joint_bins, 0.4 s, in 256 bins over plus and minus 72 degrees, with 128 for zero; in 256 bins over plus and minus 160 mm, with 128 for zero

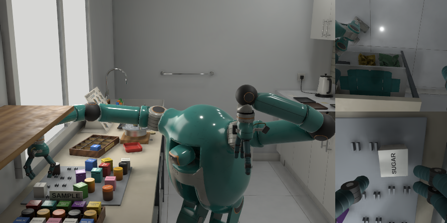R joints 99 71 -76 58 -81 91 -124, 590 -436 102, -1 2 -100, 68 -73 -2, 56, tips 0 -37 146, 12 36 146, -12 36 147. L joints 127 117 -71 129 -53 110 88, 268 360 272, -1 0 -100, 76 65 0, 126, tips 0 75 145, 12 -74 147, -12 -74 147. Torso joints 441. Base. Camera 1322 936 722, -73 -64 -23, -66 75 0

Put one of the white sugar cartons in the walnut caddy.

129 124 128 122 128 128 126 115 128 128 128 128 128 128 128 128 128 128 128 128 128 128 128 128 255 128 128 128 128 128 128 128 128 128 128 128 128 128
